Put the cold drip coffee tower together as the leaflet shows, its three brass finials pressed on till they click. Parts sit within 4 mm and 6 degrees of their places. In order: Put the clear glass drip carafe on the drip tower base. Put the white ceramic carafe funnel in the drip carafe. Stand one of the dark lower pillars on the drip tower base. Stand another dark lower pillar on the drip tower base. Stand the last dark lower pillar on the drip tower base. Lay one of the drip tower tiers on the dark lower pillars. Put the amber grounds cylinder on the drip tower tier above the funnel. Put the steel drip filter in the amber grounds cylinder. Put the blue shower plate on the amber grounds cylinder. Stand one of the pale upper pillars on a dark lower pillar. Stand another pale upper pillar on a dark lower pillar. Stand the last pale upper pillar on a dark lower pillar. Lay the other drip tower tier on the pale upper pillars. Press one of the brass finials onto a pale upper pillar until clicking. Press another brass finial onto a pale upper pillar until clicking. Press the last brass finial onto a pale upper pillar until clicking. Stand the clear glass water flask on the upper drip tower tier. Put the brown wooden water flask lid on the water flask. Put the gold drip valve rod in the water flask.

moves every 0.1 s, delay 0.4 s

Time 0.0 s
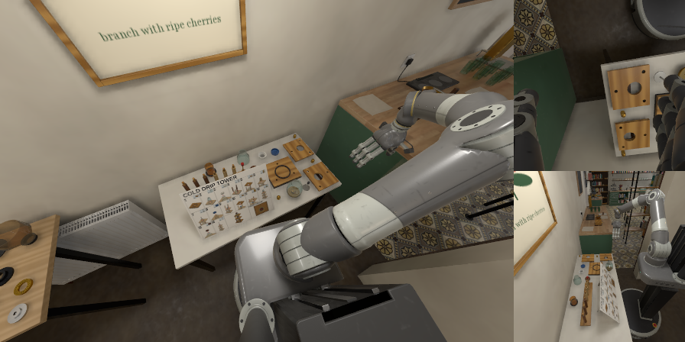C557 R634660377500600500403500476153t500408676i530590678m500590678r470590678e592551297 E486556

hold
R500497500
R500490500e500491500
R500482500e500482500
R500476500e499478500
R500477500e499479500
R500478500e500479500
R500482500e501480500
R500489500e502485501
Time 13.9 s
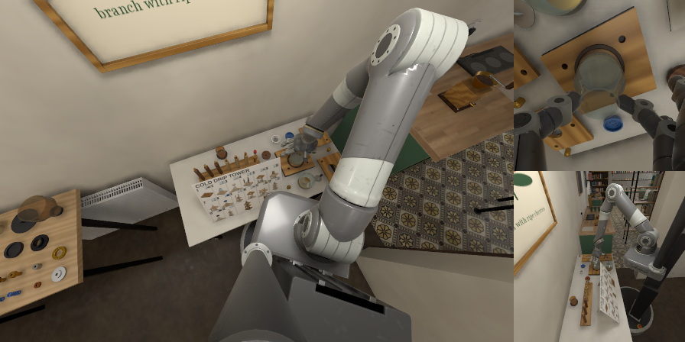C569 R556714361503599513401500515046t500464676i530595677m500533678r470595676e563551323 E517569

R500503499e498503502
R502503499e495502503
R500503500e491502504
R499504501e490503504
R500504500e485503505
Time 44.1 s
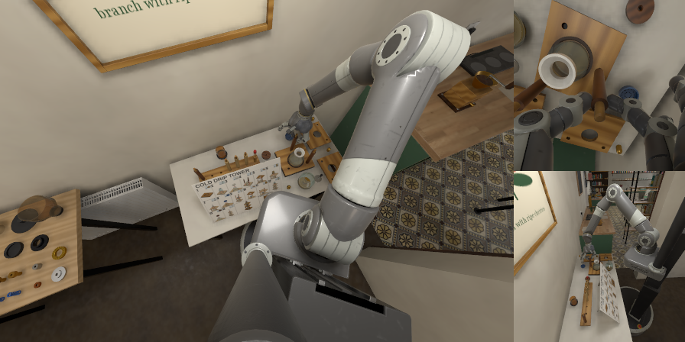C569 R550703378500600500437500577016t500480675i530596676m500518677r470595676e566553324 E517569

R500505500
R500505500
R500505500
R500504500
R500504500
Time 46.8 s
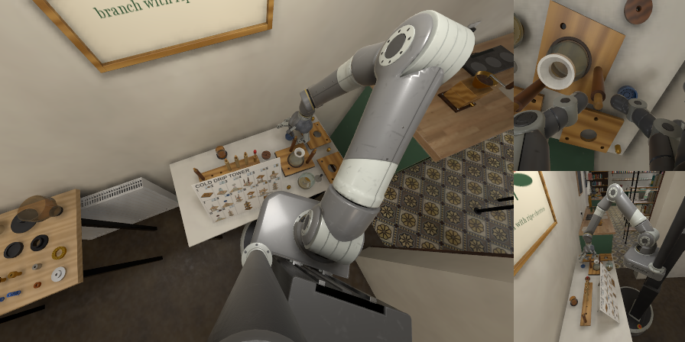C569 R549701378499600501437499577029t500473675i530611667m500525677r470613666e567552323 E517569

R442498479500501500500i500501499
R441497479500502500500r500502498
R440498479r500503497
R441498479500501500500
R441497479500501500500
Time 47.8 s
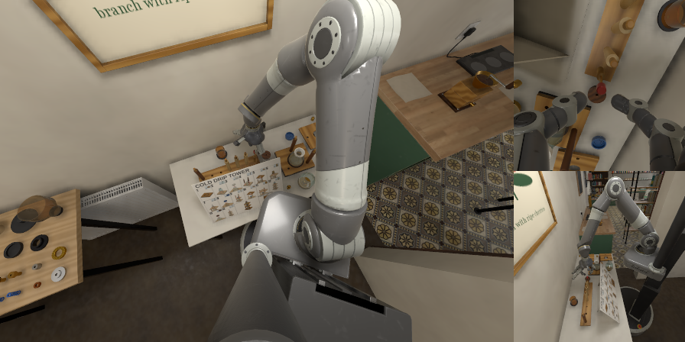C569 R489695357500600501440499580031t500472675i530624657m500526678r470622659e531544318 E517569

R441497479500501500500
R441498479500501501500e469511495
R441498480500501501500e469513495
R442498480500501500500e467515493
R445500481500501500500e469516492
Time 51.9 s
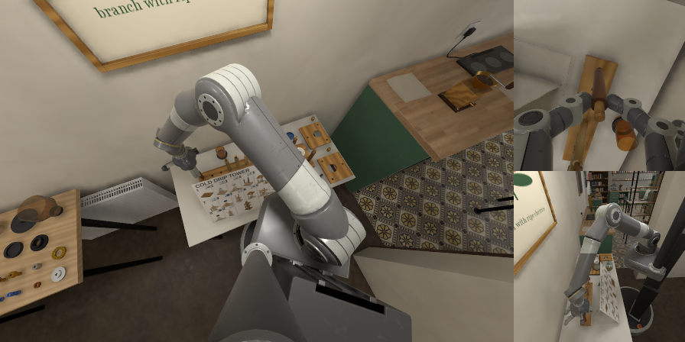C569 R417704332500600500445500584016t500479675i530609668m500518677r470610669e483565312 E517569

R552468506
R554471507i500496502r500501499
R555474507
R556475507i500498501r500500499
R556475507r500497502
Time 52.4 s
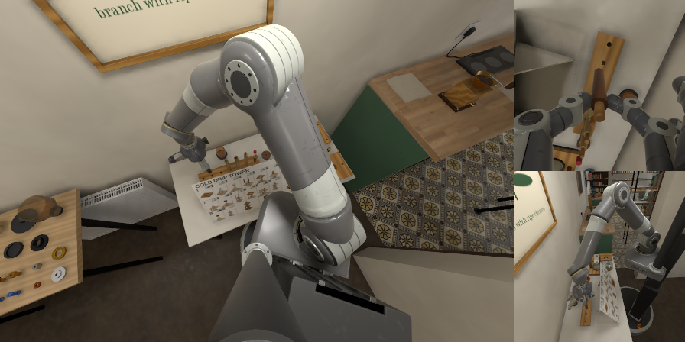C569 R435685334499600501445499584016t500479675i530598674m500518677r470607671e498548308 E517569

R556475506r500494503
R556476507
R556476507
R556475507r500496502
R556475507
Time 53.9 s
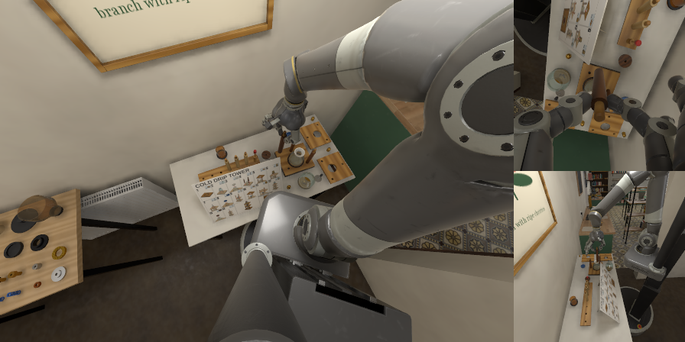C569 R527649346499600500445499584016t500479675i530595676m500518677r470597676e541519269 E517569

R511559502
R507560501
R504556500
R502548500
R500535500
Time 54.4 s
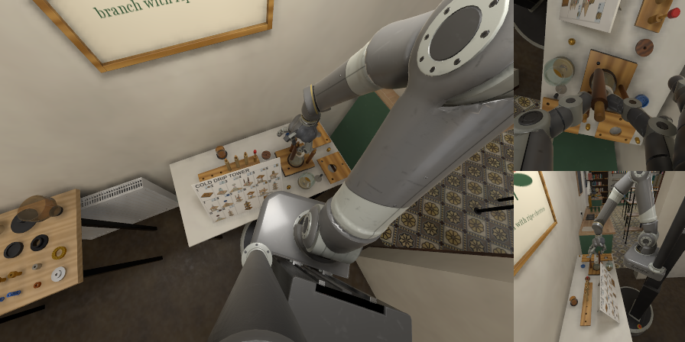C569 R543675347500600499445501584016t500479675i530595676m500518677r470594676e549524288 E517569

R500523500
R500511500
hold
hold
hold
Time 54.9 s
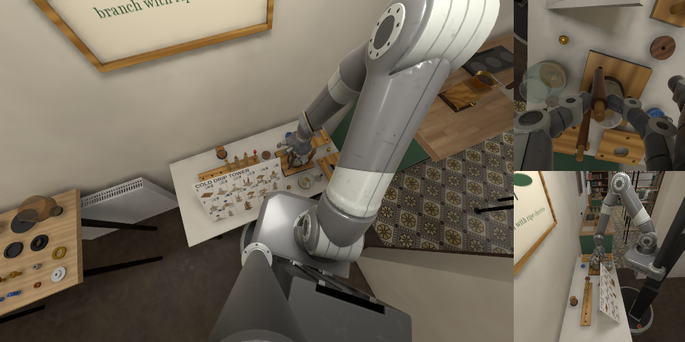C569 R544701347500600499445501584016t500479675i530595676m500518677r470595676e551538312 E517569

R499502500501500500500
R499503500
R499504500
R499505500
R500505500
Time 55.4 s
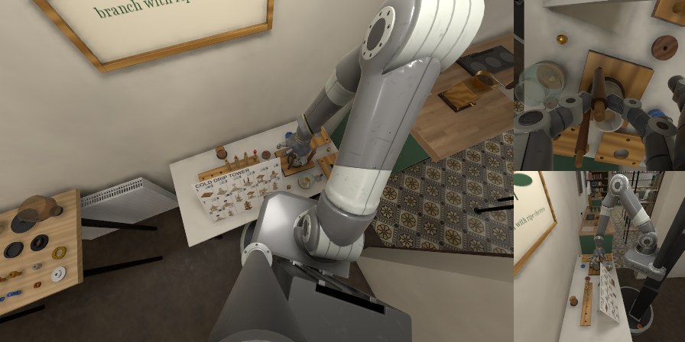C569 R544702348500600500445500584016t500479675i530595676m500518677r470595676e550540314 E517569

R500505500
R500505500
R500504500
R500504500
R500505500
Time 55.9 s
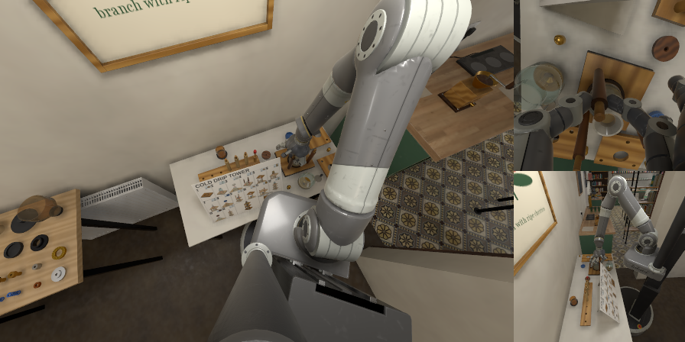C569 R544705348500600501445499584016t500479675i530595676m500518677r470595676e550542316 E517569

R500505500
R500504500
R500503499
R500501499
hold
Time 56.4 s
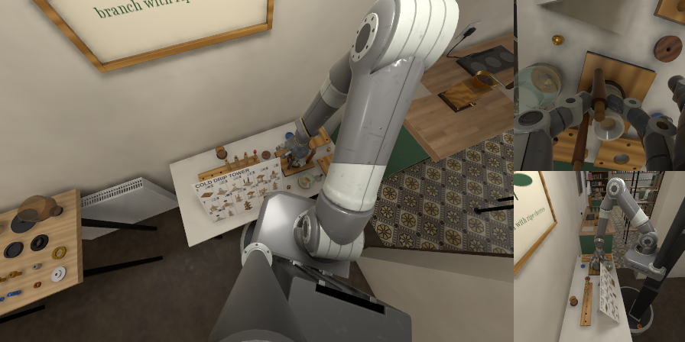C569 R544708348500600501445499584016t500479675i530595676m500518677r470595676e549544319 E517569

hold
Rt500510496m500485494
R500499500t500503499m500495498
Rt500499500m500501500
Rt500498500m500502500
Rt500497500m500502500
R500498500t500496500m500503500
R500493500t500495500i500515492m500504500r500514493
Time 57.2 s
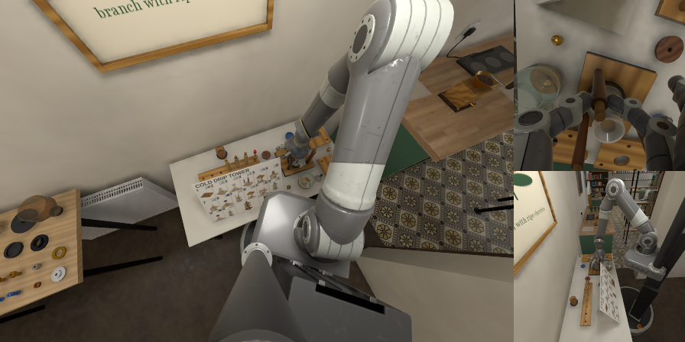C569 R544709348500600501445499584017t500479675i530595676m500519678r470595676e549544319 E517569

R500486500i500517491m500504500r500520489
R500476500i500519488r500517490
R501469500i500516489r500514490
R501472500i500513490r500511491
R500479500r500509493
R499489500
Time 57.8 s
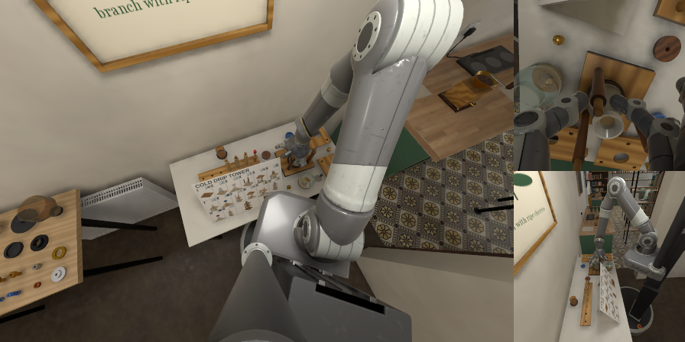C569 R544705348500600501445499584028t500473675i530606671m500524678r470606670e549542317 E517569

R500497500500500500500i500504497r500503498
hold
Ri500502498
Rt500499500m500501500
Rt500490504i500496504m500510503r500495504
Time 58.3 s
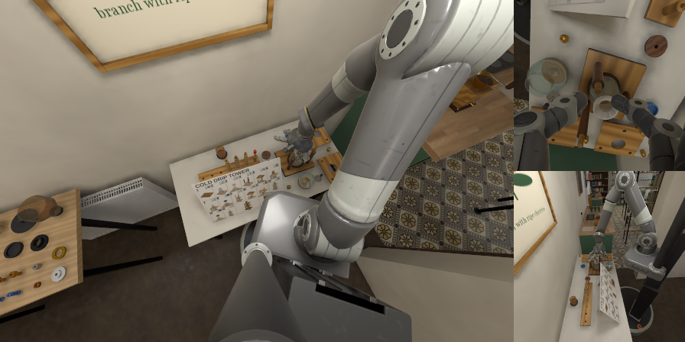C569 R544693348500600501445499584030t500472675i530621660m500526678r470624658e551534306 E517569

Rt500469507i500485511m500528505r500485511
Rt500450504i500474517m500550503r500474517
Rt500446497i500472516m500550498r500473516
Rt500463494i500481510m500532495r500480510
Rt500480494m500517495
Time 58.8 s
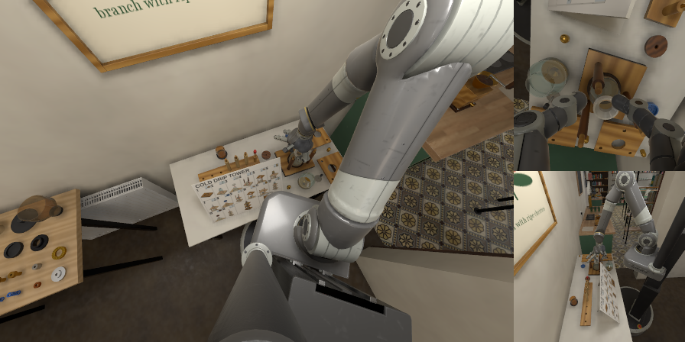C569 R544693348500600501445499584035t500470676i530624658m500528679r470623658e551534306 E517569

hold
Rt500496498
R502500500
R508499500500503500500
R516498501500507500500
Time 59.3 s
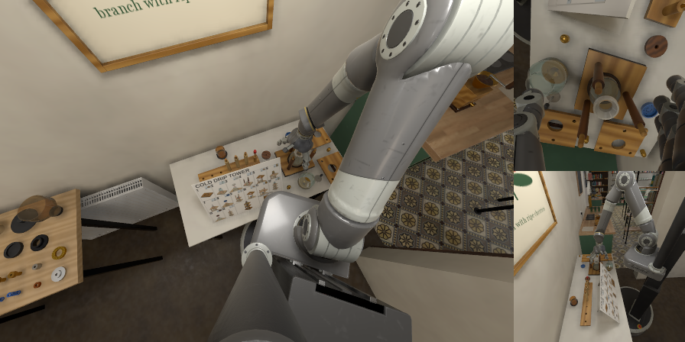C569 R544693348500600501445499584152t500411678i530592678m500586679r470591677e551534306 E517569

R528502501500513501500
R539508501500520501500
R545512502500525500500
R545513503500528500500
R544514502500529500500
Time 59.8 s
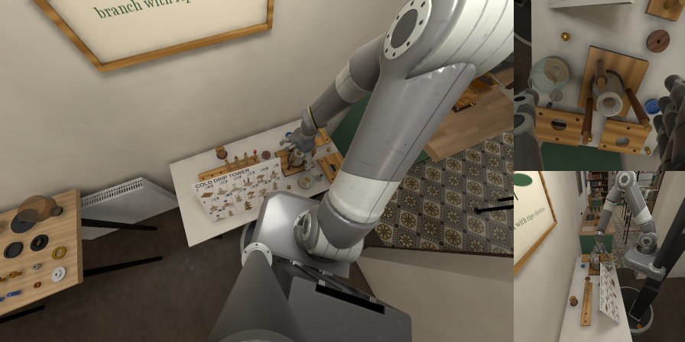C569 R548692348500600501449499586153t500408676i530591678m500590678r470590678e553534305 E517569

R543514501500529500500
R542514501500528500500
R541514502500528500500
R540516502500528499500
R539517502500528499500
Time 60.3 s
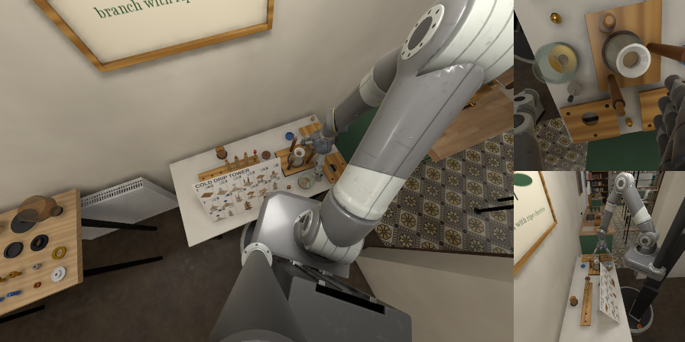C569 R571699349500600501495499600153t500408676i530591678m500590678r470590678e564539309 E517569

R538520501500528500500
R538523501500529500500
R536528502500529499500
R534532502500528499500
R526536501501525499500
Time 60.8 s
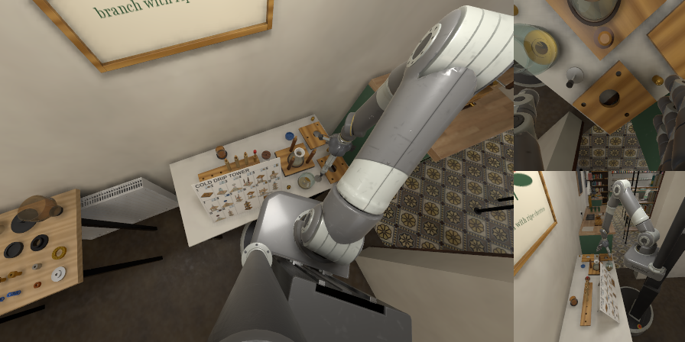C569 R593707350500600500548500588153t500408676i530591678m500590678r470590678e575547315 E517569

R520538500501522499500
R511531500501514499500
R504522500501507500500
R500510500
R500503500
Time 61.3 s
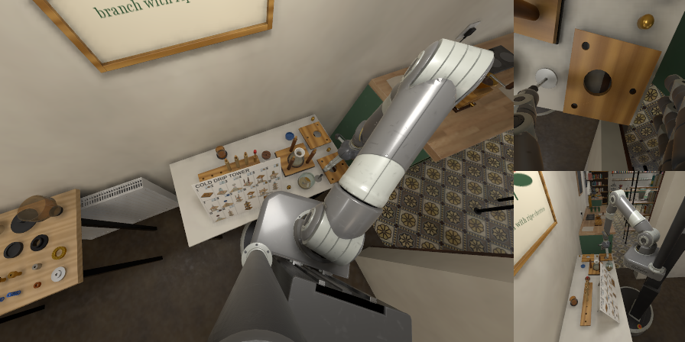C569 R612724350500600499586501550153t500408676i530591678m500590678r470590678e586563323 E517569

R499500500
hold
hold
hold
R500505500
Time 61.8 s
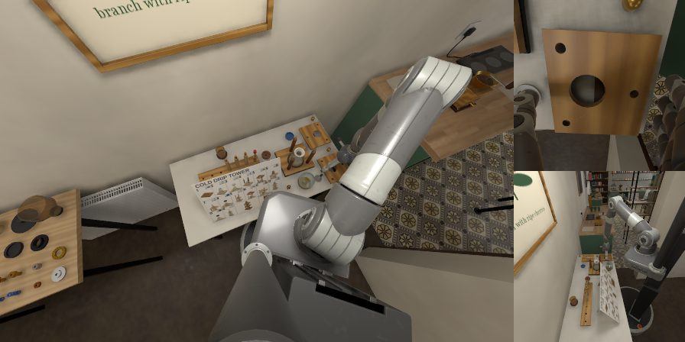C569 R615734350499600500593500537153t500408676i530591678m500590678r470590678e590572326 E517569

R501511500
R501513500
R500513500
R500512500
R500509500
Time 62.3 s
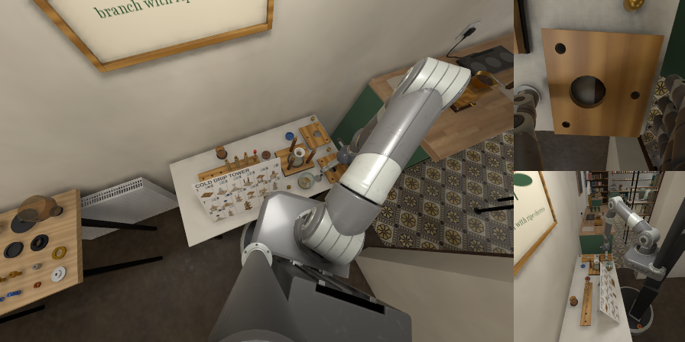C569 R615736350500600500593500537153t500408676i530591678m500590678r470590678e590573326 E517569

R500505500
R500502500
hold
hold
Rt500504500i500495500m500495500r500495500
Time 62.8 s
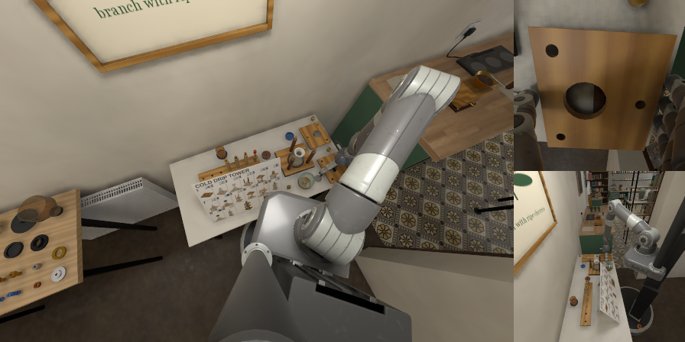C569 R615742350499600500593501537153t500408676i530591678m500590678r470590678e592579328 E517569

Rt500511500i500488500m500489500r500488500
Rt500505502i500498501m500498501r500498501
Rt500510504i500498502m500497502r500497502
R500499500t500519506i500493503m500492503r500492503
Rt500520505i500490503m500489503r500489503
R500499500t500520505i500490503m500489503r500489503
R500493500500499499500m500489503
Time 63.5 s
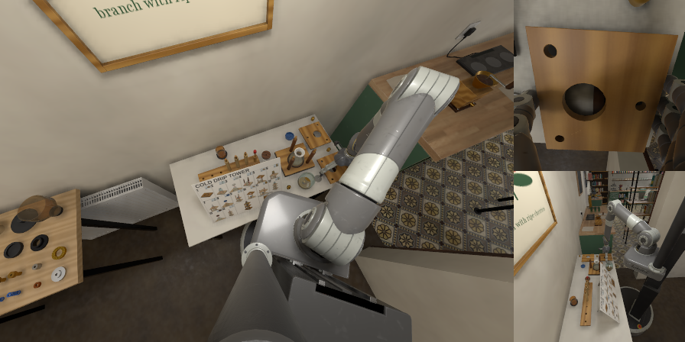C569 R615742350500600500593500537151t500412676i530586678m500586678r470586678e593579328 E517569

R500485500500498499500
R499473500500493500500
R498461500500487500500
R496451501500481500500
R493445502499476500500
R489443503499474500500
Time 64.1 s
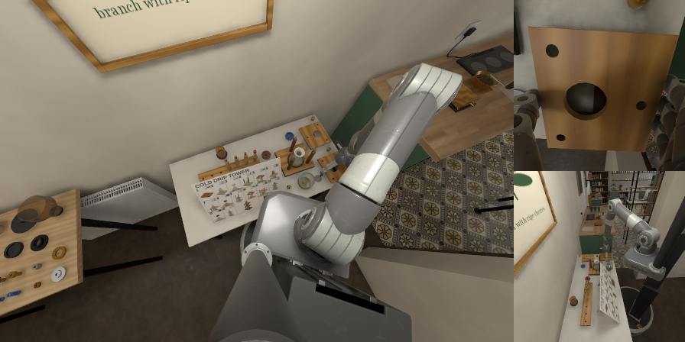C569 R615739350500600500592500539148t500414677i530585679m500585679r470585679e591576327 E517569

R484444504499473500500
R477448505499472501500e482463473
R470454507499472501500e481469475
R462464509499472500500e478476483
R454475512499472500500e477483490
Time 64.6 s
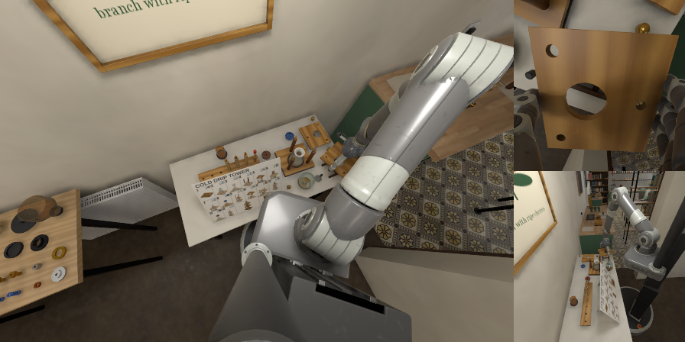C569 R612713351501600501571499570148t500414677i530585679m500585679r470585679e584555317 E517569

R448488514499473501500
R445499514499473501500
R444505514500473500500
R444507514500475500500
R448508512500479501500
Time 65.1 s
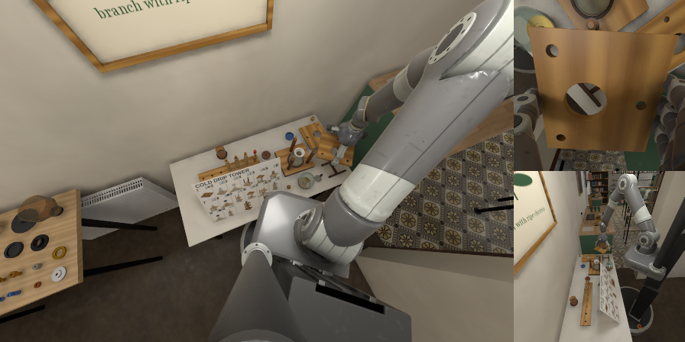C569 R594690356501600501525499597148t500414677i530585679m500585679r470585679e572539305 E517569

R456508511500483501500
R469508507500489500500
R481507505500495500500
R492504502
hold
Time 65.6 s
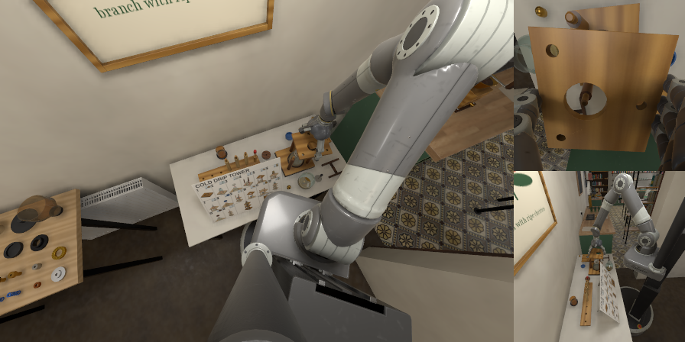C569 R564693363500600500477500597148t500414677i530585679m500585679r470585679e561539311 E517569

hold
R500499500
hold
R500500500
R500501499500499501500
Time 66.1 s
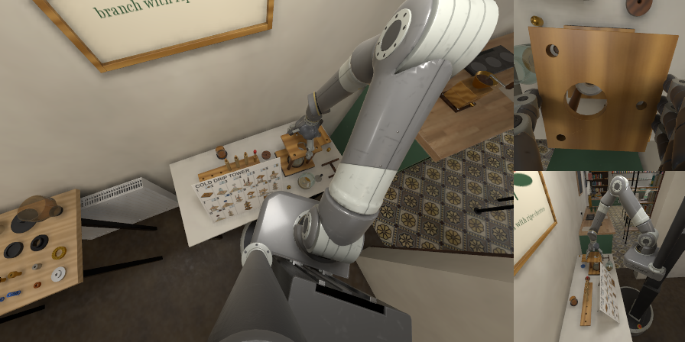C569 R554696365500600499467501594148t500414677i530585679m500585679r470585679e557542315 E517569

R500503499
R500505500
R500505500
R500505500
R500505500
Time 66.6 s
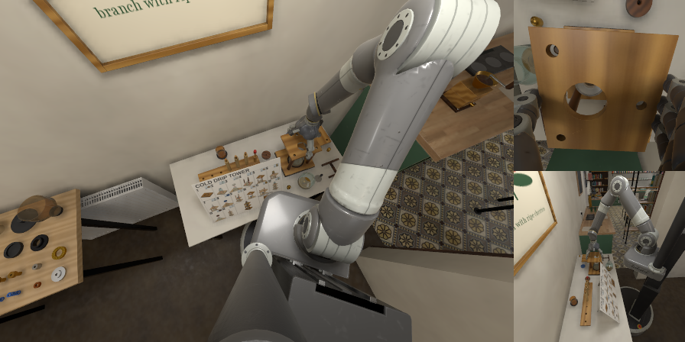C569 R554696365499600500466500594148t500414677i530585679m500585679r470585679e558542315 E517569

R500505500
R500504500
R500504500
R500505499t500518504m500488503r500489503
R500505499
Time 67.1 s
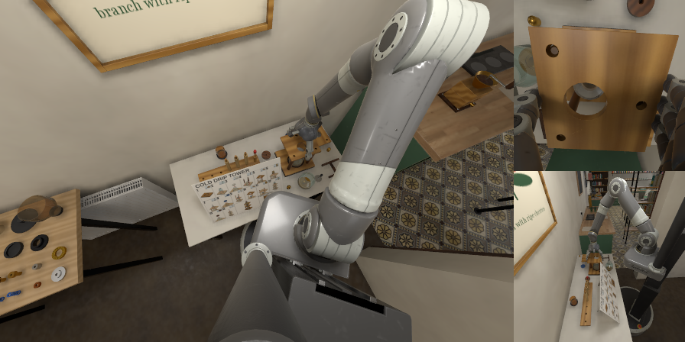C569 R554700365499600499466500594148t500414677i530585679m500585679r470585679e558544317 E517569

R500505500
R500505500
R500505500
R500504500
hold
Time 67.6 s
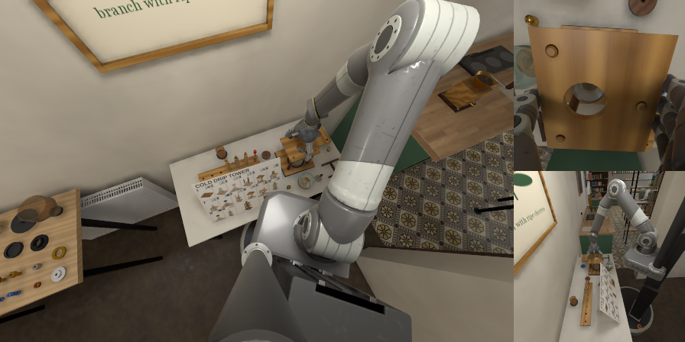C569 R554703365499600499466500594148t500414677i530585679m500584679r470584679e558546319 E517569

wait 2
R500500499t500516504i500495502m500490503r500494502
Rt500511504i500506498m500494502r500506499
R500500500t500503502i500517494m500500501r500521492
Rt500499501i500533482m500504500r500532483
Rt500493499i500531481m500503500r500530481
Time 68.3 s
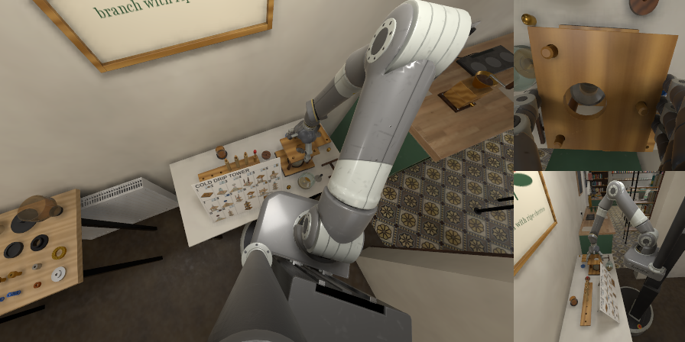C569 R554705365499600500466500594148t500414677i530585679m500584679r470584679e558547321 E517569

Rt500494498m500502500r500519487
Ri500509492r500510492
Rt500498499r500504497
Ri500503498
R500498500i500503497
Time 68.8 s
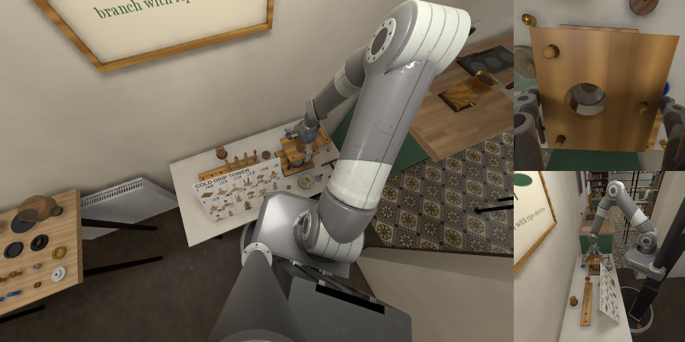C569 R554705365499600500466500594153t500410677i530619662m500590678r470618662e558547321 E517569

R500493500i500504497
R500487499
R500482499
R500481500
R500485501
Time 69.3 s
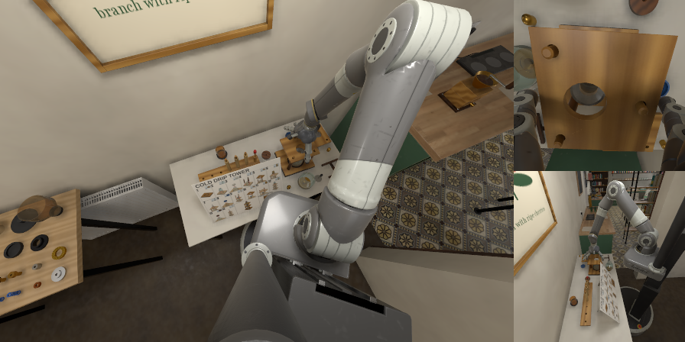C569 R554704365499600500466500594153t500407676i530623658m500591678r470625657e558547321 E517569

R500492501
R501497500
R501499500
hold
hold
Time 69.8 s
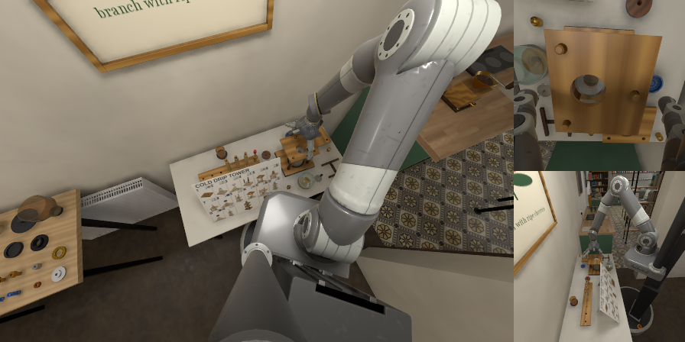C569 R554696365499600500466500594153t500407676i530624658m500591678r470625657e558542315 E517569

R495494500500498500500t500509500m500492500
R488489501500494500500t500512500m500488500
R474490501500488500500t500511499m500489499
R461494502500481500500t500509499m500490499
R453498503500476500500t500508500m500489500
R449502503500474500500t500507500m500488500
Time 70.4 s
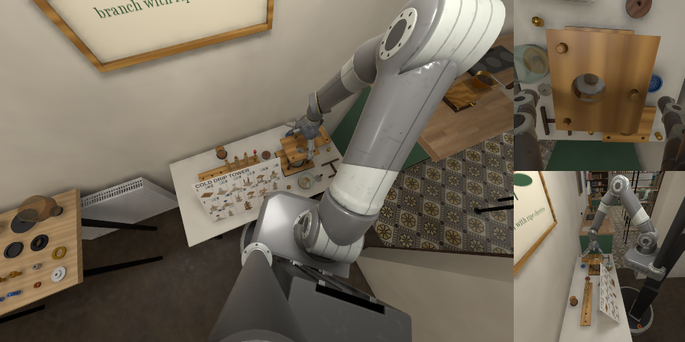C569 R554694365499600500465500594153t500409676i530624658m500588679r470625657e558541314 E517569

R450505503500473500500t500507500m500488500
R452506503500472500500t500507500m500488500
R453507502500472500500t500507500m500488500
R455507503501472500500t500508500m500488500
R456508502501473501500t500509500m500488500
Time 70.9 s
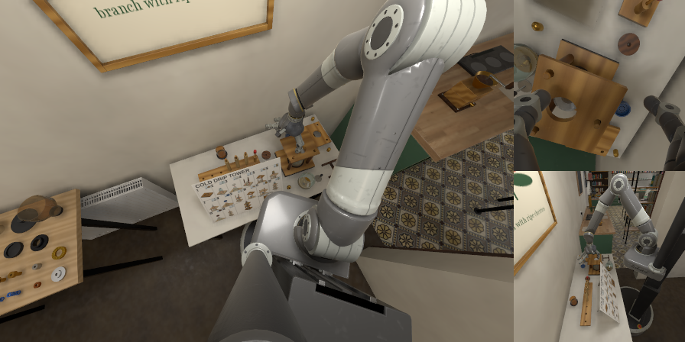C569 R532692367499600500433500574120t500425676i530624658m500568678r470625657e550540315 E517569

R456507503500473501500t500510500m500495500
R457507503500473500500t500510500m500495500
R456507502501472500500t500510500
R456507501501472500500t500509500
R456507502500473500500t500509500
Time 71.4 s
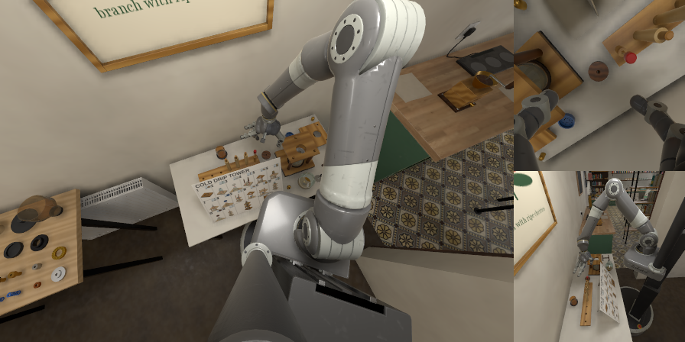C569 R507696368500600500404500529091t500435676i530624658m500550678r470625657e540546321 E517569

R456507503500473501500t500501499i500500499m500495499r500499501
R456508503500473501500t500507499i500498502m500485498r500497503
R454509502500472500500t500501500i500501499m500498500r500499500
R453511503501472500500t500503500i500505496m500505501r500501499
R452514503501473501500i500504496
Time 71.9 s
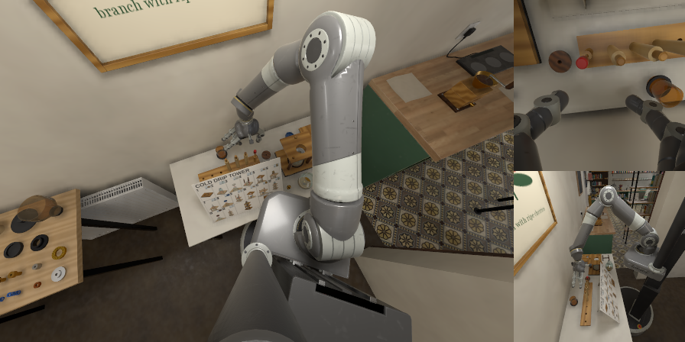C569 R482700370500600500403500476073t500449676i530624658m500545678r470625657e530555328 E517569

R453518503501474501500i500502498
R458523502501476500500
R466527501500479500500
R480524501500487501500
R492518501501494501500
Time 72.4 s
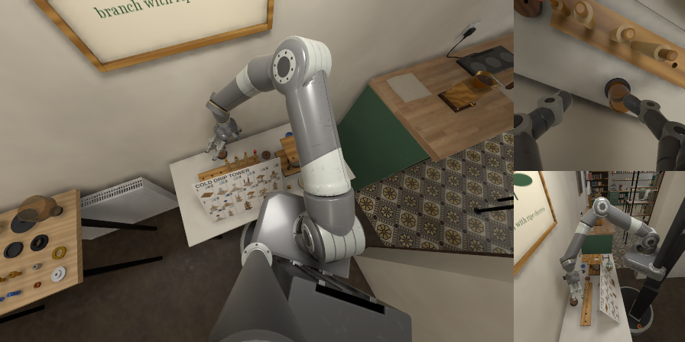C569 R457706371500600499429500430067t500452676i530624658m500543678r470625657e518568334 E517569

R498509500
hold
R501500500
hold
hold
